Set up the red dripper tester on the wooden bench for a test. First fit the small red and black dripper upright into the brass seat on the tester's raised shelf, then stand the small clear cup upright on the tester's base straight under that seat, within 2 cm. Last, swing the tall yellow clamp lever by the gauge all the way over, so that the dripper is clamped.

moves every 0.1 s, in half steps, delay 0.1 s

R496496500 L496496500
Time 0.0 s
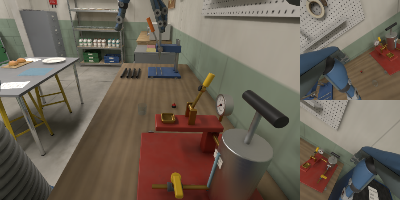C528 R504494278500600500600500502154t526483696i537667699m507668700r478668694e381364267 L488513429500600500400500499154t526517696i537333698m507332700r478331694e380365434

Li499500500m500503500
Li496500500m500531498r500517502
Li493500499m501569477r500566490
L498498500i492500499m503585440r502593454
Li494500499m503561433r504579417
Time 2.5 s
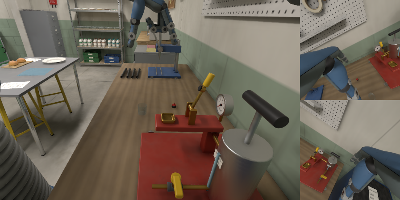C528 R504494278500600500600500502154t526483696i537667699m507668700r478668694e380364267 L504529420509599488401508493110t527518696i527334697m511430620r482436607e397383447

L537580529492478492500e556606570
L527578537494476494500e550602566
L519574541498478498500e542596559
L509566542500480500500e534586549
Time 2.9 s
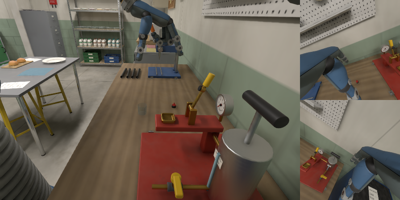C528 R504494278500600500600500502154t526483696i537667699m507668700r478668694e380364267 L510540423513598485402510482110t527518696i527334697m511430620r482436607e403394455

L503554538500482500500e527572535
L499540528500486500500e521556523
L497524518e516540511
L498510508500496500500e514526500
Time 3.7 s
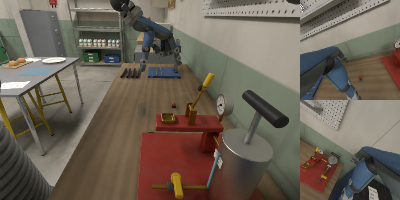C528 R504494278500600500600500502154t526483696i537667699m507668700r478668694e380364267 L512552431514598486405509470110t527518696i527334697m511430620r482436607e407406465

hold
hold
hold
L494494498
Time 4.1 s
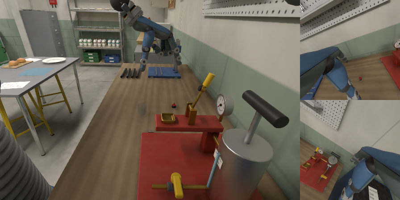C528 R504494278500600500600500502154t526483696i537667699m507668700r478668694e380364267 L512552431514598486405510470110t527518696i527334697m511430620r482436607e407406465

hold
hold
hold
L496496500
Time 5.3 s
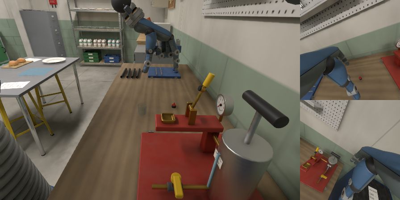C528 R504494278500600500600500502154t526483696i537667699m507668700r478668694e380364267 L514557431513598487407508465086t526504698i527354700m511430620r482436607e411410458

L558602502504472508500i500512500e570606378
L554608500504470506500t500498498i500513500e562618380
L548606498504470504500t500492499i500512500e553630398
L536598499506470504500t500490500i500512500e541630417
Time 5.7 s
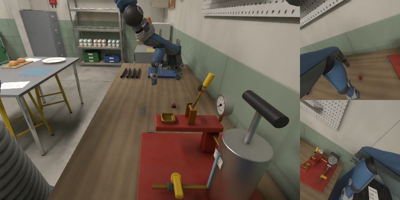C528 R504494278500600500600500502154t526483696i537667699m507668700r478668694e380364267 L524574432508599489413502451074t527499698i526370700m511430620r482436607e421425440

L526588499506472504500t500489500i500512500e530626441
L514574500506476504500t500488500i501512500
L506560500504480502500t500489500i501512500
L500542500502486500500t500489500i501510500
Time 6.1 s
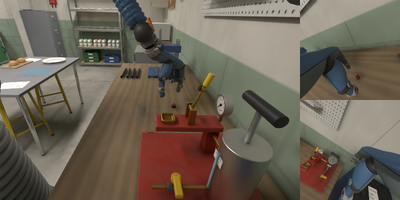C528 R504494278500600500600500501154t526483696i537667699m507668700r478668694e380363267 L529589432505600492421499439052t527485698i527385700m511430619r482436607e425441433

L498526500t500489500i500505500
L496510500502496498500t500489500i500503500
Lt500487500
Lt500486500
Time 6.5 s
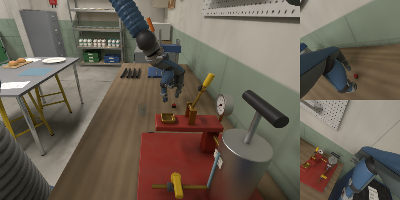C528 R504494278500600500600500502154t526483696i537667699m507668700r478668694e380363267 L529594432505600493424500435035t527472698i528392700m511430619r482436607e425445431

Lt500495499i500503499
L494498502500500500500t500489498i501512498m500500497r500499497
Lt500499500i499500500m500500501r500499500
Lt501491499i501506499m500500498r500500498
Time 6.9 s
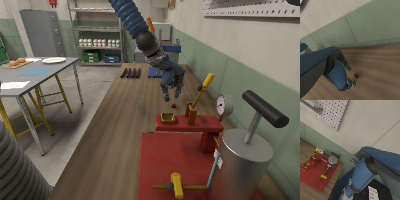C528 R504494278500600500600500502154t526483696i537667699m507668700r478668694e380363267 L529594432505600494424500435023t527461697i528396699m511430619r482435606e425445431

L496496500t500501501i499494501m500500502r500501502
Lt500497500i500502500m500499500r500501500
L500500498t499501501i499495501m500500502r500500501
L504508494
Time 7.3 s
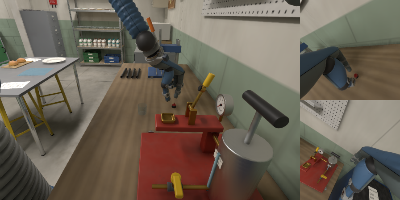C528 R504494278500600500600500502154t526483696i537667699m507668700r478668694e380363267 L529594432505600494424500435018t527457698i528397699m511430619r482436606e425445431

L510518490r500500501
L512528488
L510532488
L506534492
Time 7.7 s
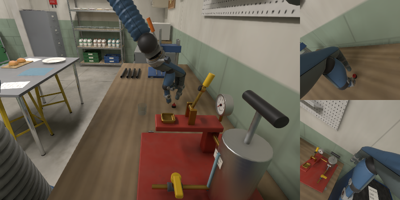C528 R504494278500600500600500502154t526483696i537667699m507668700r478668694e380363267 L531598430505600494424499435019t526457698i528394700m511430620r482436607e426452431

L502528496
L498520498
L496512498
hold
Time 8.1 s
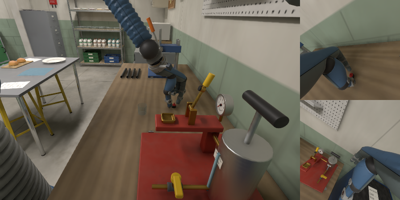C528 R504494278500600500600500502154t526483696i537667699m507668700r478668694e380363267 L532603429505600494424499434019t526457698i528394700m511430620r482436607e426457430

hold
L494496500500500498500
L494496500
hold
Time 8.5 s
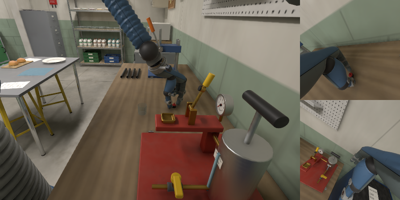C528 R504494278500600500600500502154t526483696i537667699m507668700r478668694e380363267 L532604429505600494424500434019t526457698i528394700m511430620r482436607e426457430

hold
L496498500
L496500500
hold
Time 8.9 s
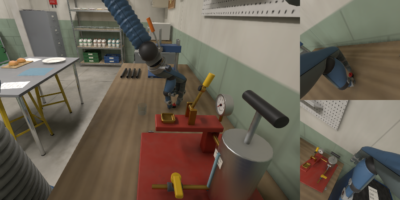C528 R504494278500600500600500502154t526483696i537667699m507668700r478668694e380363267 L532604429506600494424500434019t526457698i528394700m511430620r482436607e426458430

L494500500
hold
hold
hold
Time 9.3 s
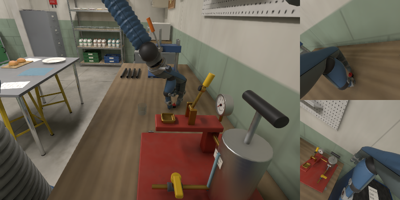C528 R504494278500600500600500502154t526483696i537667699m507668700r478668694e380363267 L532604429506600494425500434019t526457698i528394700m511430620r482436607e426458430

L494498500
L494500500
hold
hold
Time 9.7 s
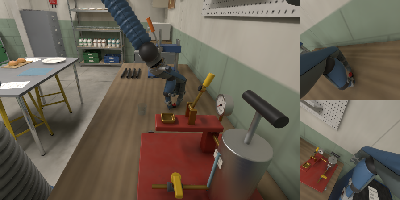C528 R504494278500600500600500502154t526483696i537667699m507668700r478668694e380363267 L532604429506600494424500434019t526457698i528394700m511430620r482436607e426458430

Lt500495500i500503500
Lt500494500i500504500
Lt500494500i500505500
Lt500495500i501505500
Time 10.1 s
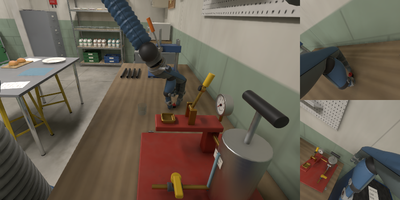C528 R504494278500600500600500502154t526483696i537667699m507668700r478668694e380364267 L532604429506600494425500434014t526453698i528396700m511430620r482436607e426458430

L494500498t500495500i501505500
Lt500495500i501505500
Lt500494500i500505500
Lt500494500i500505500
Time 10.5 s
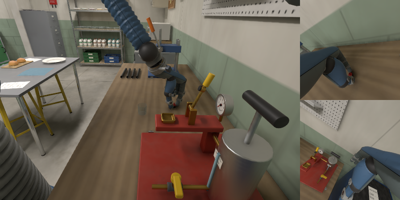C528 R504494278500600500600500502154t526483696i537667699m507668700r478668694e380364267 L532604429506600494424500434007t526449699i529401700m511430620r482436607e426458430

Lt500497499i500502499
Lt501494498i501506498m500500497r500500498
Lt501490497i502509497m500501495r500500495
Lt501488496i502511497m500501495
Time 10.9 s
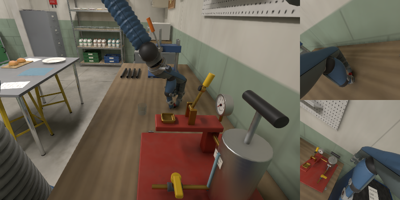C528 R504494278500600500600500502154t526483696i537667699m507668700r478668694e380364267 L532604429506600493424500435005t526447698i529403700m511430618r482436606e426458430

Lm500500495r500500495
Lm500500495r500500495
Lm500500495
Lm500500495r500499496
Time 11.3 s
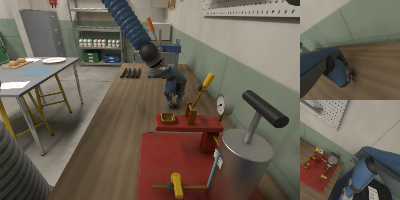C528 R504494278500600500600500502154t526483696i537667699m507668700r478668694e380364267 L532604429506600494424500434004t526447698i530404700m511430612r482436599e426458429

Lm500500495r500499496
Lm500500495r500499496
Lm500500495r500499496
L494492500
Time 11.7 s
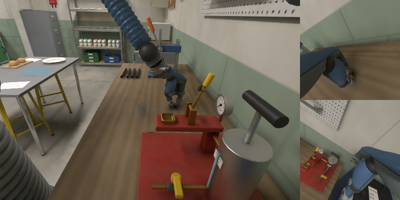C528 R504494278500600500600500502154t526483696i537667699m507668700r478668694e380364267 L532604429506600494424500434004t526447698i530404700m511430605r482434594e426458429

L494478500m500498497r500498497
L494456498
L494432492500498500500
L491420484m500499499r499499499
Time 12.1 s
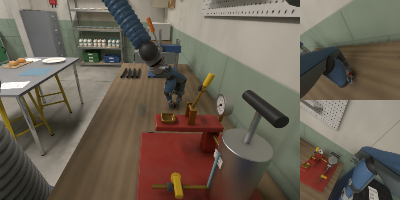C528 R504494278500600500600500502154t526483696i537667699m507668700r478668694e380363267 L532601429506600494424500434005t526446698i530404700m511428602r482432590e426453430

L489422476
L487428464e498462490
L486432452500498502500e497468484
L482430433e495462470
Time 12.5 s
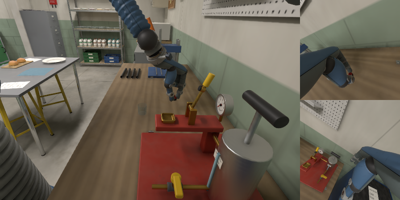C528 R504494278500600500600500502154t526483696i537667699m507668700r478668694e380364267 L531589426507600494425501434005t526446698i530404700m511428601r481431590e425442428

L477428411500496502500e495464460
L471426391e492462448
L468428379500498502500
L468430375500498502500
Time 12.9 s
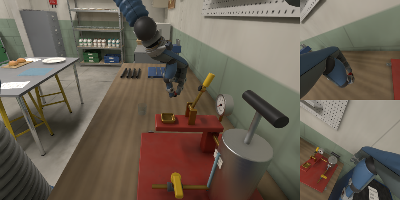C528 R504494278500600500600500502154t526483696i537667699m507668700r478668694e380364267 L528578412507600494427501432005t526446698i530404700m511428601r481431590e423431419

L468432375498498502500
L468434375498498502500
L468434377498496502500
L466434375e490492438
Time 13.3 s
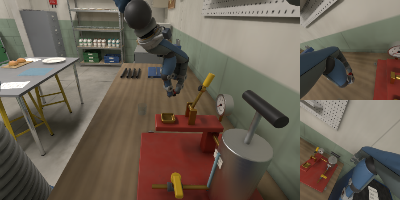C528 R504494278500600500600500502154t526483696i537667699m507668700r478668694e380364267 L524567391507600494428501431005t526446698i530404700m511428601r481431590e420424410

L466434375e486490436
L466440377498498502500
L468450383t502489497
L471472391498498502500e503536464
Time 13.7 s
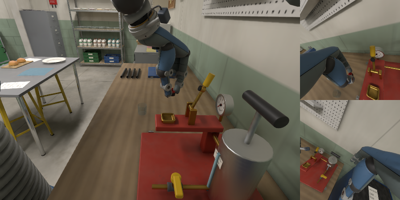C528 R504494278500600500600500502154t526483696i537667699m507668700r478668694e380363267 L519557371507600494429501430005t526446698i530404700m511428601r481431590e417419399

L475494403e513560474
L479516421498498502500e518574487
L482528441e520578489
L487528458e516568491
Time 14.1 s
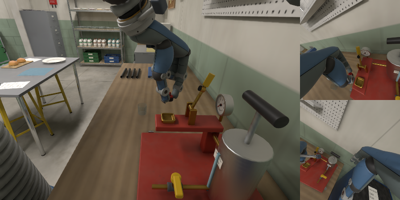C528 R504494278500600500600500502154t526483696i537667699m507668700r478668694e380364268 L515556357506600495430501429005t526446698i530404700m511428601r481431590e417423395

L489520474e514556498
L492510486e512544502
hold
hold
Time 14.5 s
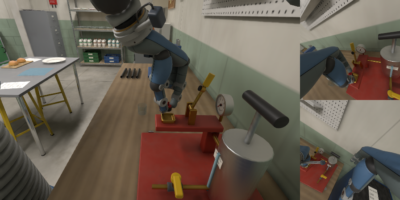C528 R504494278500600500600500502154t526483696i537667699m507668700r478668694e380364268 L514560351506600494430500428005t526446698i530404700m511428601r481431590e419430395

hold
hold
hold
hold
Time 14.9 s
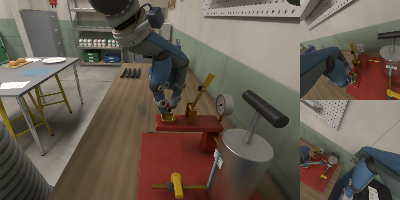C528 R504494278500600500600500502154t526483696i537667699m507668700r478668694e380364267 L514561351506600494430500429005t526446698i530404700m511428601r481431590e419430395

L498496504
hold
L498496506
hold
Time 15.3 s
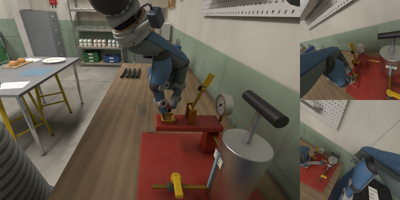C528 R504494278500600500600500502154t526483696i537667699m507668700r478668694e380364267 L514561351506600494430500429005t526446698i530404700m511428601r481431590e419430396

hold
L496496502
hold
L496500502
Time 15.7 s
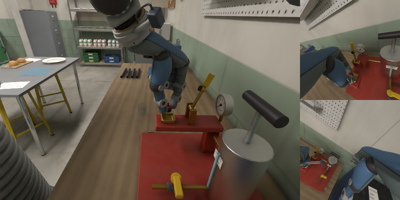C528 R504494278500600500600500502154t526483696i537667699m507668700r478668694e380364267 L514561351506600493430499429005t526446698i530404700m511428601r481431590e419430396

L498510500500498498500
L500516500t503489497
L500520500
L498518502
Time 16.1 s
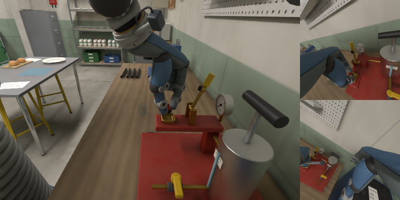C528 R504494278500600500600500502154t526483696i537667699m507668700r478668694e380364267 L514563351506600494431500428005t527446698i530404700m511428601r481431590e419432395

L498514502
L496508502
hold
hold
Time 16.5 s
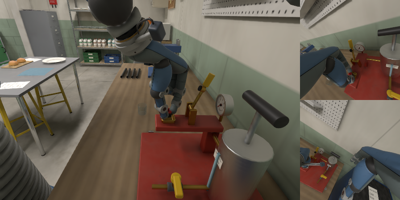C528 R504494278500600500600500502154t526483696i537667699m507668700r478668694e380364267 L515566351507600494431500428005t528447698i530404700m511428601r481431590e420434395

hold
hold
L496496502502500500500t501492498i501508498
Lt500497499i500503499
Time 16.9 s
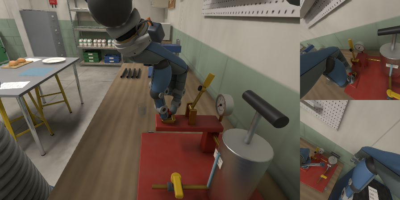C528 R504494278500600500600500502154t526483696i537667699m507668700r478668694e380364267 L514566351507600494431500428005t528447698i530404700m511428601r481431590e420434394

Lt500501500i500499500
Lt500502500i500498500
L498484502t500503500i500497500
L496468502498500500500t500504500i499496500
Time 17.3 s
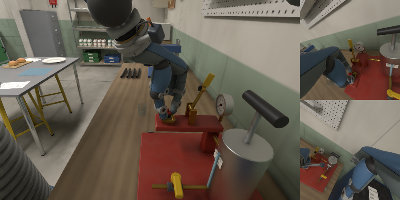C528 R504494278500600500600500502154t526483696i537667699m507668700r478668694e380364267 L514566351507600495431501428008t527449698i529402700m511428601r481431590e419434394

L496448504496498496500t500512500i498488500m500503506r501502507
L494438506494496492500t500519500i498481500m500501506r501502508
L489442516492494488500t500518500i498483500m500501512r500501510
L481456529490494486500m500500510r500501509
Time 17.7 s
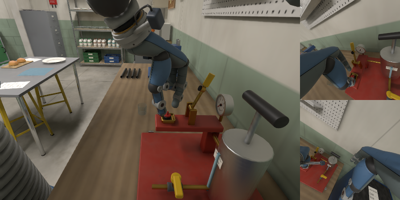C528 R504494278500600500600500502154t526483696i537667699m507668700r478668694e380364267 L514558351510599492432501427030t527464698i527386700m511429607r482434597e418426396

L468480555488494486500t499504500m499500509r500502508
L456500577488494484500m499500506
L443520600485492482500
L434532614485490480500r500500501
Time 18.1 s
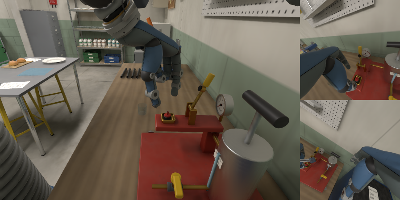C528 R504494278500600500600500502154t526483696i537667699m507668700r478668694e380364267 L510555359519597486434502425040t526471698i527379700m510430618r482435606e416415403

L426540620483490481500m500500501
L424542624483490481500
L426542624483488481500m500500501
L428544624485488480500
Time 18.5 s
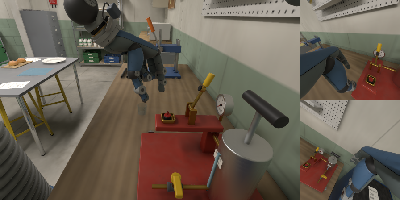C528 R504494278500600500600500502154t526483696i537667699m507668700r478668694e380364267 L500561378533592478438503422040t526471698i527379700m510430619r481435606e416411413

L428546624485488480500
L430546622483488479500
L430546620483490479500
L434546614483490481500
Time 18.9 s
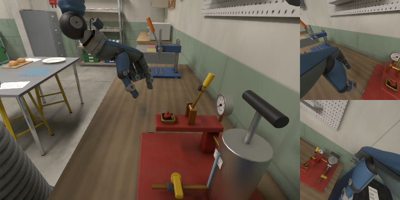C528 R504494278500600500600500502154t526483696i537667699m507668700r478668694e380364267 L489568397545585472443503418040t526471698i527379700m510430619r481435606e420418429

L443550602485490480500
L457556585485490482500
L474564563487490482500
L487566544487490482500
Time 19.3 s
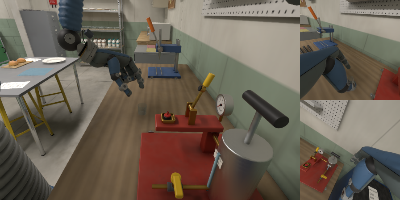C528 R504494278500600500600500502154t526483696i537667699m507668700r478668694e380364267 L480577413555576467447501415040t526471698i527379700m510430619r481435606e422432444

L499562522489492484500
L504554510492492486500
L506538502494496490500
L504524498496496494500
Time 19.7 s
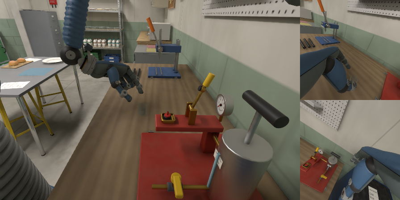C528 R504494278500600500600500502154t526483696i537667699m507668700r478668694e380364267 L481587417563569464451500413040t526471698i527379700m510430619r481435606e423447447

hold
hold
L498498500
hold
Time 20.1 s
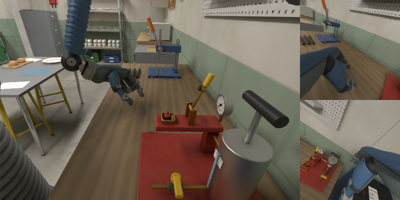C528 R504494278500600500600500502154t526483696i537667699m507668700r478668694e380364267 L482589417565567464452500412040t526471698i527379700m510430619r481435606e424449447

hold
hold
hold
L500498498
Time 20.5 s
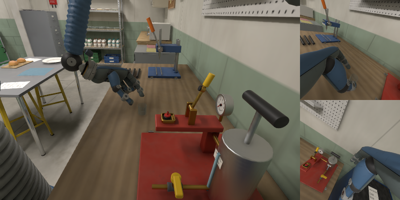C528 R504494278500600500600500502154t526483696i537667699m507668700r478668694e380364267 L482589417565567464452500412040t526471698i527379700m510430619r481435606e424449446

hold
hold
hold
hold
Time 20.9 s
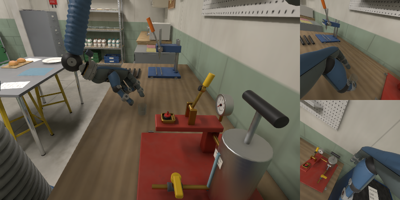C528 R504494278500600500600500502154t526483696i537667699m507668700r478668694e380364267 L482589416565567464452500412040t526471698i527379700m510430619r481435606e424449446

L502508498
L508520496
L518538491
L524546489
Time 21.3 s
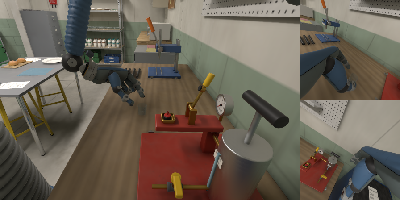C528 R504494278500600500600500502154t526483696i537667699m507668700r478668694e380364267 L483591416565567464452500412040t526471698i527379700m510430619r481435606e424452445

L526546487
L524536487500500498500
L518526489
L512514494
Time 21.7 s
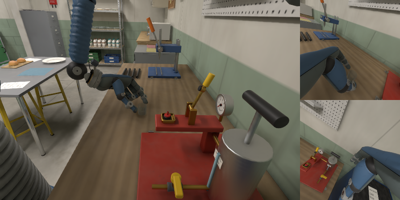C528 R504494278500600500600500502154t526483696i537667699m507668700r478668694e380364267 L488599414565567464452500413040t526471698i527379700m510430619r481435606e424459443

L506506496
hold
hold
hold
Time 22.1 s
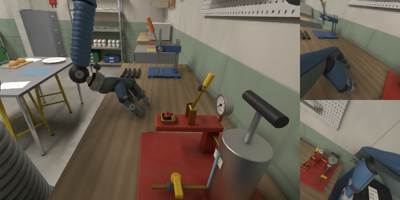C528 R504494278500600500600500502154t526483696i537667699m507668700r478668694e380364267 L489601413565567464452500412040t526471698i527379700m510430619r481435606e424460442

Lt500493500i500505500
Lt500492500i500506500
Lt500492500i500506500
Lt500494500i500507500
